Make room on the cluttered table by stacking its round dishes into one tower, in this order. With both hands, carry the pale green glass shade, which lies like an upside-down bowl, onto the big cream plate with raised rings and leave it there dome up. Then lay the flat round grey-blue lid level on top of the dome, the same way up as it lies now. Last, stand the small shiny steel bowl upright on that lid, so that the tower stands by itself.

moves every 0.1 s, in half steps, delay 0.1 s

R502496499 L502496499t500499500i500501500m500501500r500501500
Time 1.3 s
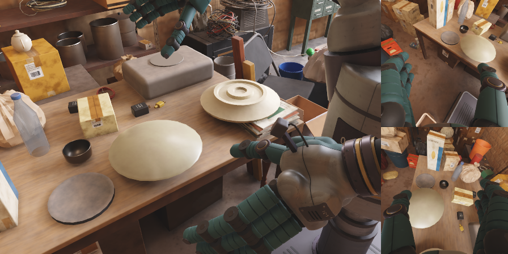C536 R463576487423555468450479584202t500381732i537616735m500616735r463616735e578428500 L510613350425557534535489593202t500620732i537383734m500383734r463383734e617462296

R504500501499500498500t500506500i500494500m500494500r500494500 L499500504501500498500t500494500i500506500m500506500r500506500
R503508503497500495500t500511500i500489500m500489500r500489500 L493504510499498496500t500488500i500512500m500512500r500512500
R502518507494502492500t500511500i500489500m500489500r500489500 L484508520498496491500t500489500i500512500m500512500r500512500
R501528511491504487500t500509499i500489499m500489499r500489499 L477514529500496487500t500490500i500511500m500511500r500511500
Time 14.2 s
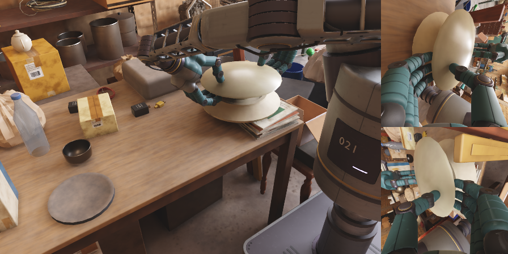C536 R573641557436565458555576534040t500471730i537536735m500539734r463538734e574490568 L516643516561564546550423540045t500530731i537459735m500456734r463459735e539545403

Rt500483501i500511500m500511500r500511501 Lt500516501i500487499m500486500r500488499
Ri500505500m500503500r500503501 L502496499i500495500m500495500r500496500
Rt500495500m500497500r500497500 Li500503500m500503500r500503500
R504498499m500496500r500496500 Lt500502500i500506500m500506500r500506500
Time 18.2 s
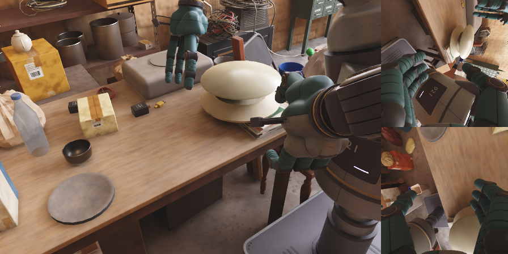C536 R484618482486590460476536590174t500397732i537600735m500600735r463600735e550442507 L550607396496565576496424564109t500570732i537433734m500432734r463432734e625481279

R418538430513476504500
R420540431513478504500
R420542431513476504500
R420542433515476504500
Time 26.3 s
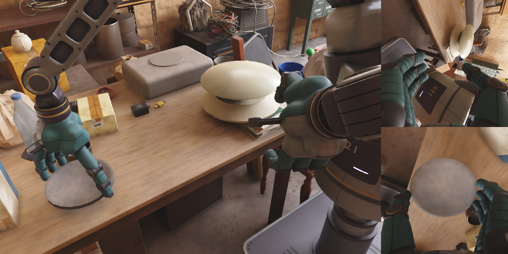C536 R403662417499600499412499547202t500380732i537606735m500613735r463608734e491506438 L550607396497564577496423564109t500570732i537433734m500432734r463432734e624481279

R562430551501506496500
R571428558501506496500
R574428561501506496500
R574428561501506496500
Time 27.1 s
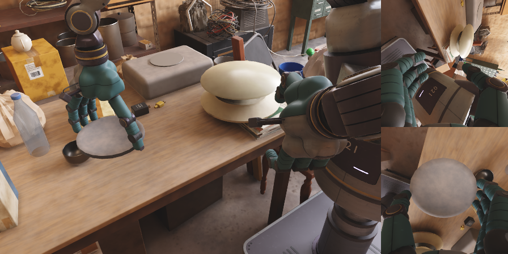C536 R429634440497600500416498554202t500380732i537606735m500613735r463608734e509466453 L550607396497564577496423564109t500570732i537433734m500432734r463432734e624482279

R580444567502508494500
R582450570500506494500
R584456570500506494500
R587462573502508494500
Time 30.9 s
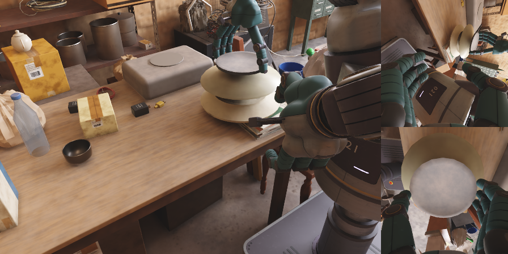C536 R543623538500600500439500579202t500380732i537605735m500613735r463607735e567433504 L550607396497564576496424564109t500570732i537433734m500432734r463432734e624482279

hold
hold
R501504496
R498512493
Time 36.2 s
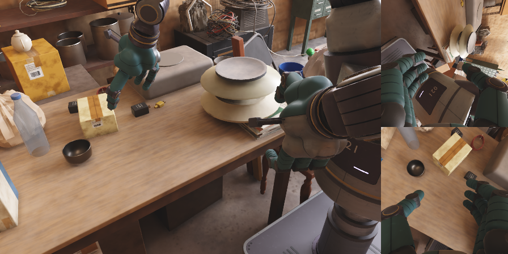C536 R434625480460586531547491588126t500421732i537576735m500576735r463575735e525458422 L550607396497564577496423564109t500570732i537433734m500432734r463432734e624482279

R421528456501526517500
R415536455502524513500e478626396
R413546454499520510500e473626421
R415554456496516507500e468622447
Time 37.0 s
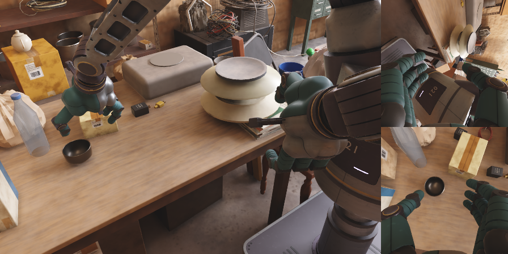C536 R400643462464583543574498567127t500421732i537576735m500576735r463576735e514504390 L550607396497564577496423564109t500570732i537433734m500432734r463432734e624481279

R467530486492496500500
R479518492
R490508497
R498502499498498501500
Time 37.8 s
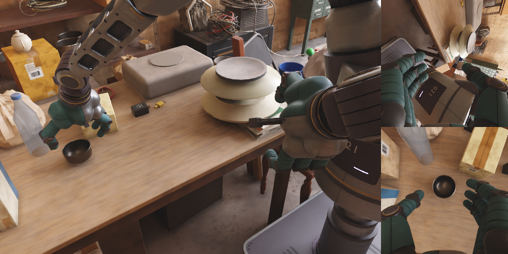C536 R391652457465586538574500567127t500421732i537576735m500576735r463576735e508512395 L550607396497564577497423564109t500570732i537433734m500432734r463432734e624482279

hold
R499508504
R495520509
R491536516
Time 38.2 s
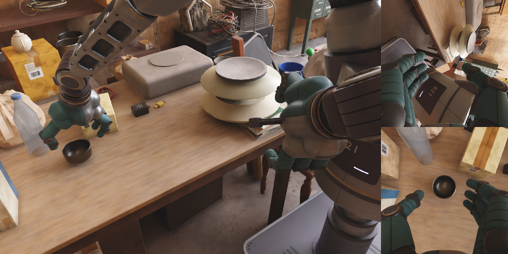C536 R391653458465586538574500567127t500421732i537576735m500576735r463576735e508513396 L550607396497564577497423564109t500570732i537433734m500432734r463432734e624482279

R488544519
R489548518
R489544516
R490536512
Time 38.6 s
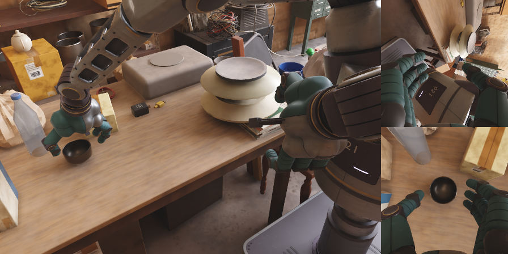C536 R388663461466586539574499567127t500421732i537576735m500576735r463576735e504521399 L550607396497564577496423564109t500570732i537433734m500432734r463432734e624482279

R494530513t500503500i500498500m500497500r500497500
R493526510t500509500i500492500m500492500r500492500
R495524511t500512500i500488500m500488500r500488500
R496522507i500488500m500488500r500488500
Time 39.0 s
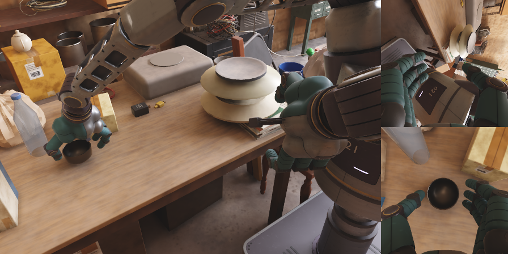C536 R386671464466586539574499567117t500426732i537571735m500571735r463571735e501528402 L550607396497564577496423564109t500570732i537433734m500432734r463432734e624482279

R496516505t500509500i500488500m500488500r500488500
R499508504t500503500i500488500m500488500r500488500
Rt500497500i500488500m500488500r500488500
Ri500488500m500501500r500488500
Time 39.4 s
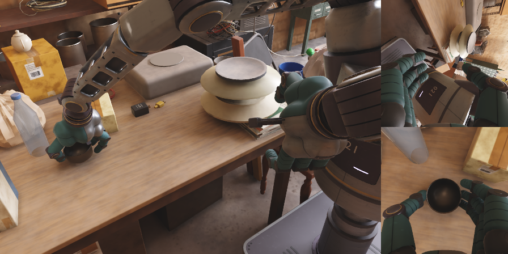C536 R385674465465586538574500567096t500433732i537557735m500558735r463556735e500532403 L550607396497564577496423564109t500570732i537433734m500432734r463432734e624482279

Ri500495500m500502500r500495500
Ri500495500r500495500
Ri500494500r500495500
hold
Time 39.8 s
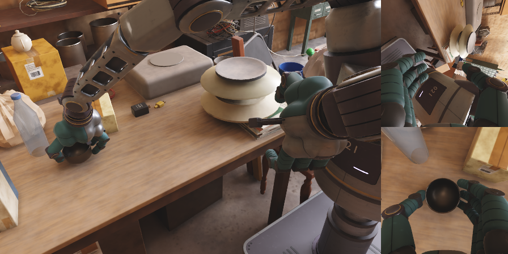C536 R385674465465586538574500567101t500430732i537548735m500558735r463548735e500532403 L550607396497564577496423564109t500570732i537433734m500432734r463432734e624482279

Ri500494500r500501500
Ri500494500
Rt500500499i500499500r500499500
Rt500503499i500499499m500498499r500496499
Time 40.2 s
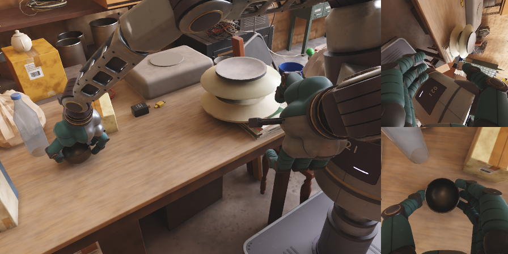C536 R385674465465586538574500567102t500428732i537542735m500558735r463548735e500532403 L550607396497564577496423564109t500570732i537433734m500432734r463432734e624482279

Rt500507499i500498499m500496499r500494499
Rt500510500i500496499m500495500r500495499
Rt500509500m500496500
Rt500509500i500494499m500496500r500493499
Rt500509500i500493499
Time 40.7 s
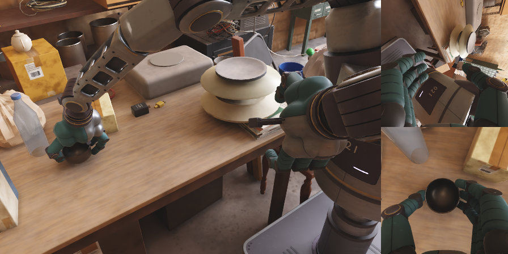C536 R385674465465586538574500568096t500431732i537543735m500555734r463546734e500532403 L550607396497564577496423564109t500570732i537433734m500432734r463432734e624482279

hold
hold
R504482501
R508468502
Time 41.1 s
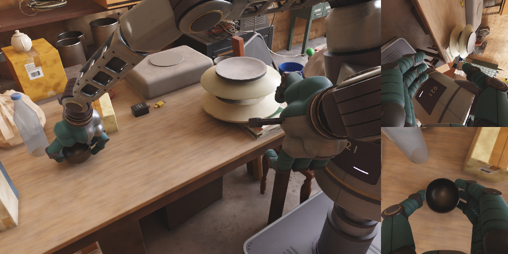C536 R385674465465586538574500567095t500431732i537542735m500554734r463545735e499532403 L550607396497564577496423564109t500570732i537433734m500432734r463432734e624482279

R510450503
R515436504
R522422509500504500500
R532410513501510498500
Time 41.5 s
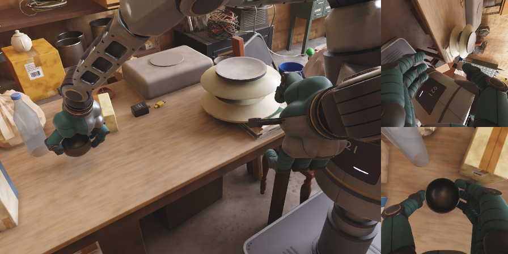C536 R387664466464585538574501568095t500431732i537542735m500554734r463545735e501523402 L550607396497564577496423564109t500570732i537433734m500432734r463432734e624482279

R546406520501516498500
R559406526501522498500
R572414531501528498500
R579422536501532498500
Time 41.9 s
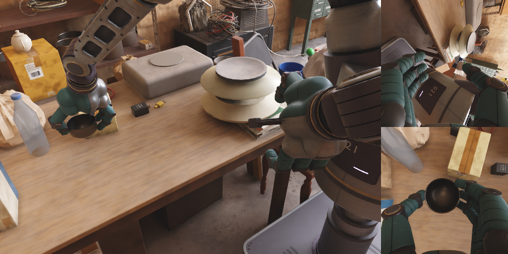C536 R397646470469586541581501559095t500431732i537542735m500554734r463545735e507508398 L550607396497564577496423564109t500570732i537433734m500432734r463432734e624482279

R585428537502534499500
R587430538503536497500
R587430538503536497500
R587430538503536497500
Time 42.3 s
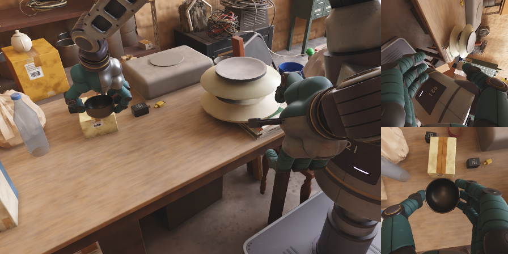C536 R415631478479586547592502538095t500431732i537542735m500554734r463545735e516498392 L550607396497564577496423564109t500570732i537433734m500432734r463432734e624482279

R588434540503536497500
R590438541503536497500
R594444542501536496500
R596450543501536496500
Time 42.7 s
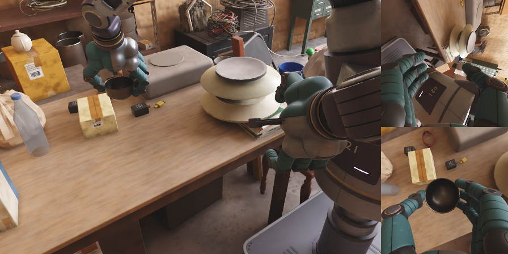C536 R434619486491586550599502515095t500431732i537542735m500554734r463545735e523492388 L550607396497564577496423564109t500570732i537433734m500432734r463432734e624482279

R597454545503534497500
R597460545503534497500
R601464546503534497500e507516483
R603470547501534496500e502530478
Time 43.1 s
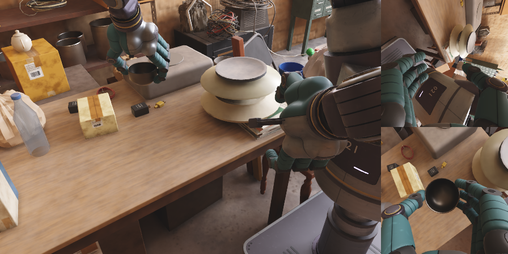C536 R455610495503586550600502491095t500431732i537542735m500554734r463545735e528487386 L550607396497564577497423564109t500570732i537433734m500432734r463432734e624482279

R603476547501534496500e498526485
R603480547502532494500e494520492
R605486547504532495500e487540486
R606490550503530497500e485544487
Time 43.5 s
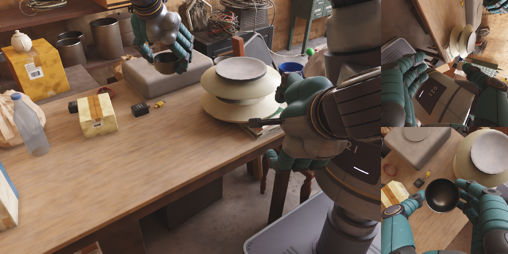C536 R476606504515586548595501469095t500431732i537542735m500554734r463545735e529487384 L550607396497564577496423564109t500570732i537433734m500432734r463432734e624482279

R606494550501530496500
R606496550501530496500
R604496549501530496500
R607496548502530499500
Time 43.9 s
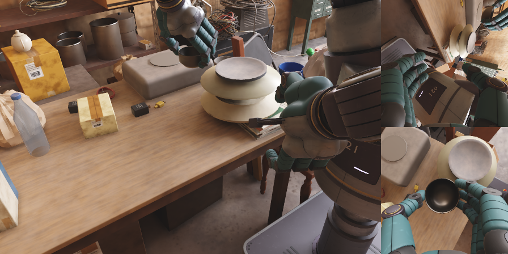C536 R499606514525586544587500450095t500431732i537542735m500554734r463545735e527490385 L550607396497564577497423564109t500570732i537433734m500432734r463432734e624482279

R607496548502530499500
R607496548501528496500
R601498546501528496500
R593500544501526498500
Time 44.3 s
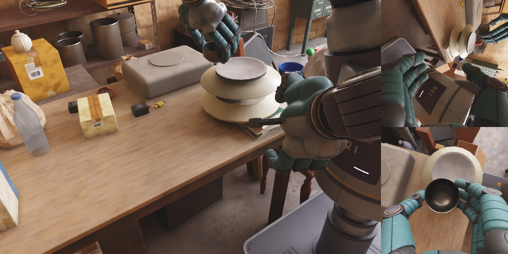C536 R521606524534586538575500434095t500431732i537542735m500554734r463545735e521489391 L550607396497564577497423564109t500570732i537433734m500432734r463432734e624482279

R581508538502520499500
R570518533502514499500
R555526524503508497500
R542528519
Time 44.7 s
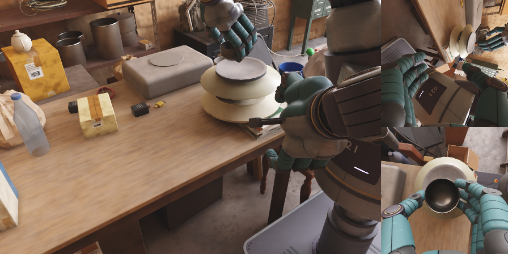C536 R537609531538586533565500424095t500431732i537542735m500554734r463545735e514488401 L550607396497564577496423564109t500570732i537433734m500432734r463432734e624482279

R530522513502502499500
R521514508
R510504503500500500500
R506500502
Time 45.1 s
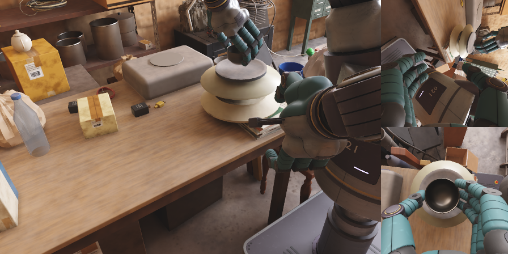C536 R542614533540586533564500423095t500431732i537542735m500554734r463545735e510489406 L550607396497564577496423564109t500570732i537433734m500432734r463432734e624482279

hold
hold
hold
R506506500
R512516501
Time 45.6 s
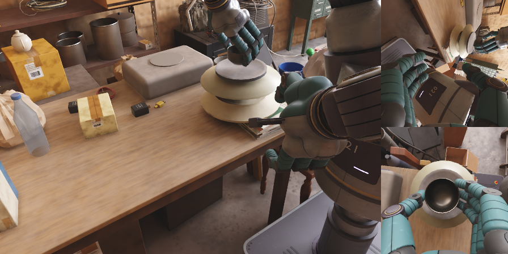C536 R542615534540586533564500423095t500431732i537542735m500554734r463545735e510489407 L550607396497564577496423564109t500570732i537433734m500432734r463432734e624482279

R512520503
R508516502
R504512501
R502510501t500507500i500496499r500495499
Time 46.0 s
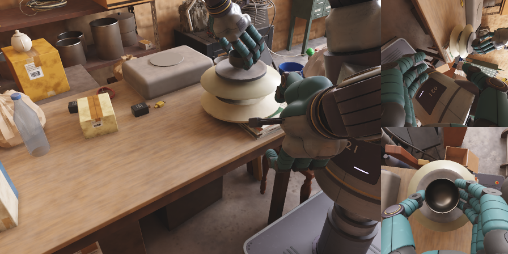C536 R544619534540585533564500423095t500431732i537542735m500554734r463545735e508491409 L550607396497564577496423564109t500570732i537433734m500432734r463432734e624482279

Rt500502500i500499500m500499500r500498500
Rt500499500i500501500m500501500r500501500
R502496499t500499500m500502500
Rt500498500i500502500m500502500r500502500
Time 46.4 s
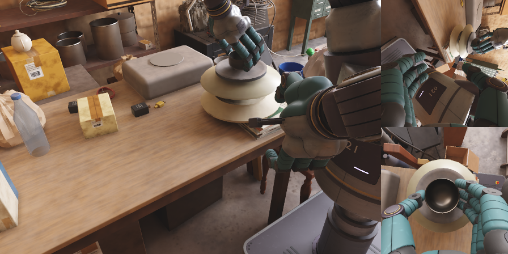C536 R544620534540585533564500423097t500429732i537543735m500555734r463546735e507491409 L550607396497564577496423564109t500570732i537433734m500432734r463432734e624482279

Rt500498500i500503500m500503500r500503500
Rt500494500i500508500m500508500r500508500
Rt500489500i500518500m500514500r500518500
Rt500485500i500526500m500517500r500526500
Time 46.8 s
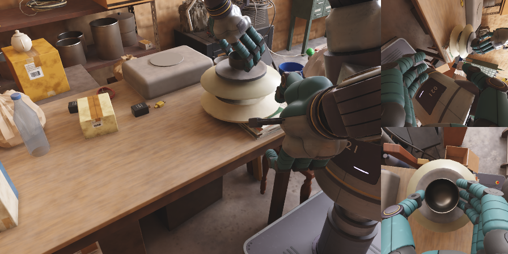C536 R544620534540586533564500423106t500426732i537548735m500560734r463552735e508491409 L550607396497564577496423564109t500570732i537433734m500432734r463432734e624482279

Rt500487500i500527500m500515500r500523500
Rt500493500
Rt500498500m500505500
Rt500502500
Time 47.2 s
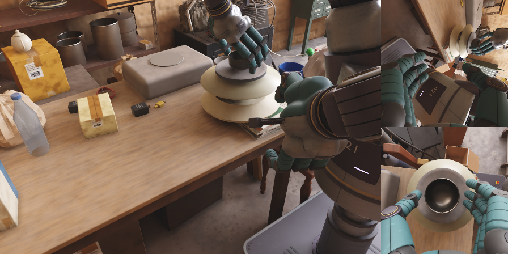C536 R544620534540586533564500423135t500413732i537576735m500576735r463576735e508491409 L550607396497564577496423564109t500570732i537433734m500432734r463432734e624482279

Rt500503500
R501498502t500505500
Rt500505500
R502498501t500504500
hold
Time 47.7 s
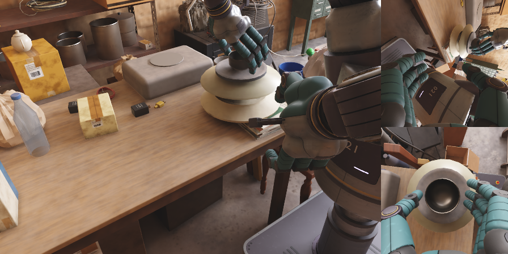C536 R544620534540586533564500423131t500418732i537578735m500577735r463577735e507491409 L550607396497564577496423564109t500570732i537433734m500432734r463432734e624482279

hold
R499486498t500495500i500507500m500507500r500507500
R495472494t500491500i500510500m500510500r500511500
R493456490m500509500
R491448489
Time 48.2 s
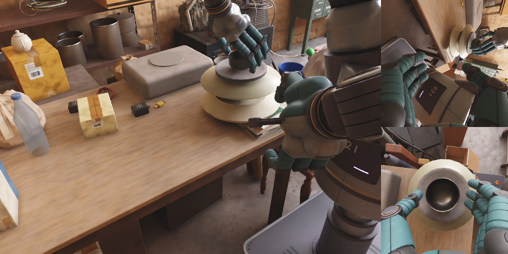C536 R543618534539586533564500423140t500415732i537583735m500583735r463583735e509490408 L550607396497564577496423564109t500570732i537433734m500432734r463432734e624482279

R486444485
R482446484501498498500
R475450478503496497500
R467454470503492497500
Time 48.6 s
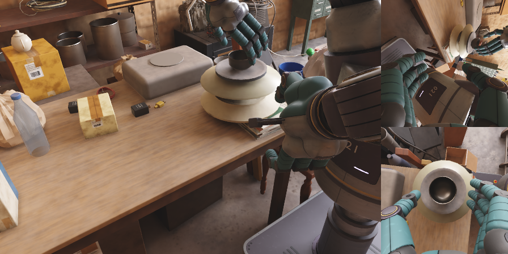C536 R540607531539586533565500424149t500410732i537587735m500587735r463588735e515487401 L550607396497564577497423564109t500570732i537433734m500432734r463432734e624482279

R453460455504488495500
R439466445506482493500
R431470436506480493500
R428472433506478493500
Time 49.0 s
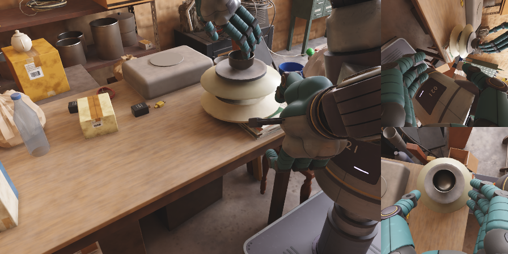C536 R530599522537584539571501430149t500410732i537587735m500587735r463588735e525490387 L550607396497564577496423564109t500570732i537433734m500432734r463432734e624482279

R425472435506476493500
R425472435506476495500
R429474438506478495500e545562440
R434476441506480495500e532598441
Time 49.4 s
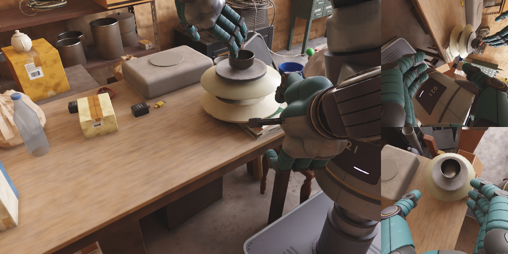C536 R514593508533580550582501443149t500410732i537587735m500587735r463588735e538497372 L550607396497564577496423564109t500570732i537433734m500432734r463432734e624482279

R444480450504484495500e526582453
R455484460503486497500e521538477
R470488475501490498500e514512489
R481490486500494500500
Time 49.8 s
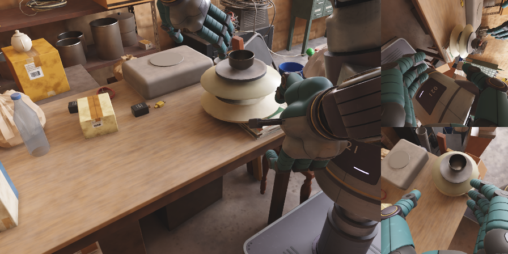C536 R501589497529577557589500454149t500410732i537587735m500587735r463588735e545511362 L550607396497564577496423564109t500570732i537433734m500432734r463432734e624482279

R492494493
hold
hold
R501498502
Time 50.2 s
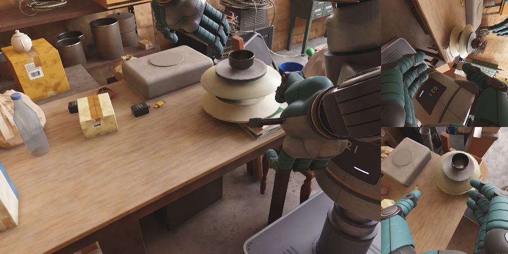C536 R498588495528576558590500456149t500410732i537587735m500587735r463588735e546512361 L550607396497564577497423564109t500570732i537433734m500432734r463432734e624482279

hold
hold
R501498502
R501498504
hold
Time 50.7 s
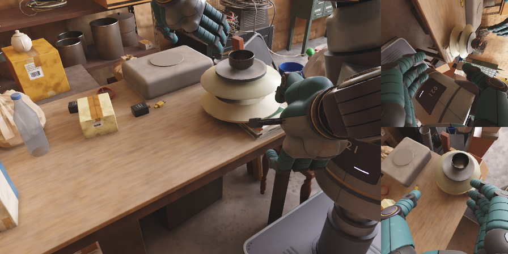C536 R498588495528576558590500456149t500410732i537587735m500587735r463588735e546512361 L550607396497564577497423564109t500570732i537433734m500432734r463432734e624482279

hold
hold
hold
hold
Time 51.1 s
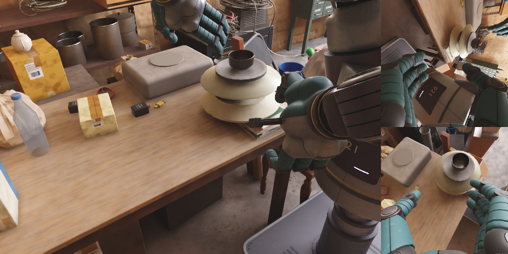C536 R498588495528576558590500456149t500410732i537587735m500587735r463588735e546512361 L550607396497564577497423564109t500570732i537433734m500432734r463432734e624482279

hold
hold
hold
hold
